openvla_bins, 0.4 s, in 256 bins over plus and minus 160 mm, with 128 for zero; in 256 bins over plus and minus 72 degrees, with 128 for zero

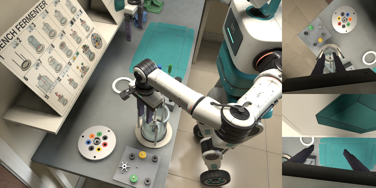R -33 -330 1225, -1 64 77, 41 -70 58, 128. L 17 91 932, 1 64 77, -68 -56 47, 34. Base. Camera 973, 0 -63 -77

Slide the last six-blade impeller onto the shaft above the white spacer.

128 128 128 128 128 128 255 89 192 128 128 110 107 107 128 128 128
